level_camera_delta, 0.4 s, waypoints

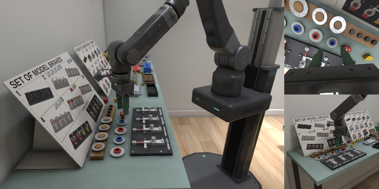R -77 336 662, 0 100 0, -49 0 87, 48. Base. Camera 405, 0 38 92, 100 0 0

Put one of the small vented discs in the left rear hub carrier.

R494555500500497500500 B500500500
